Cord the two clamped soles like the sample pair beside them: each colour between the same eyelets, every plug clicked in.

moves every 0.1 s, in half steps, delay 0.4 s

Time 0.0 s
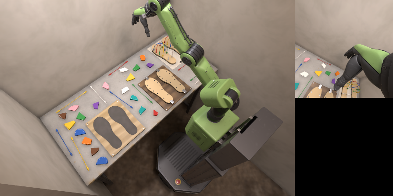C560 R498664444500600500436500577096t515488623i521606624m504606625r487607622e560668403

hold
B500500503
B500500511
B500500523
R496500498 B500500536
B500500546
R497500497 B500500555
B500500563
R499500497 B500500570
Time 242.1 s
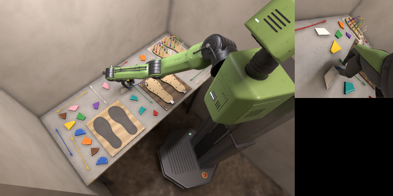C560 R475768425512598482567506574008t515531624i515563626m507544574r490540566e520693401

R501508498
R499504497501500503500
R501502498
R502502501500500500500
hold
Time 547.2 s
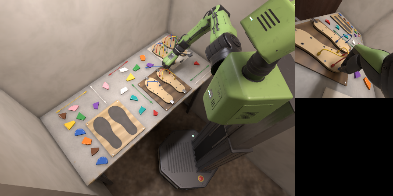C560 R543765460487599508420494440000t517538625i517553626m506544566r490541559e598656457

hold
R505504503500502500500
R504506502
R502502501
R498500499501498498500
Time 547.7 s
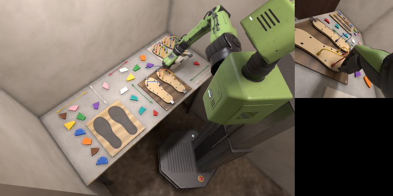C560 R543765460487599508419495441000t517538625i517553626m506544566r490541559e598656457

R498498499t499507498i501494498m500500502r500500502
Rt498499498i499503499m500500505r500499505
Rt498494499i498509499m500500506r500499506
R501500498500500500500t498493499i498510499m500500506r500499505
Rt499493500i499509499m500500502
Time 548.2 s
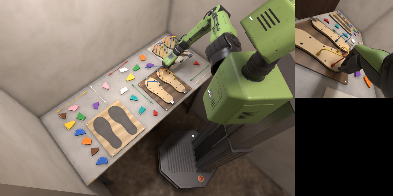C560 R542765460488599508420495441000t517538625i517553626m506544567r490541559e597656457

Rt500497500m500500502
hold
hold
hold
Ri500500501
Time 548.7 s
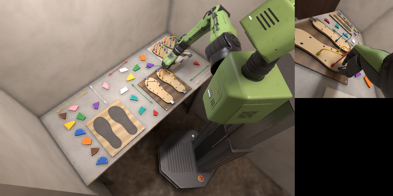C560 R543765460488599508420495441008t515531624i515563625m506544574r490540566e598656457

hold
Ri500499501
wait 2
R500494500496498498500i500499500
R502488501493496497500
R502476501486492496500
R499462502480486495500
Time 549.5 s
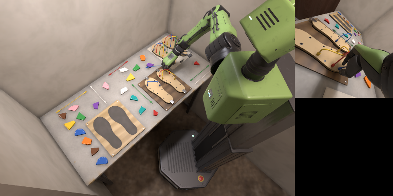C560 R542765460488599508420495441008t515531624i515563626m506544575r490540566e597656457

R498450504473484496500
R498442504470484497500
R501446503473486496500
R504454502478488496500
R504468502486492498500
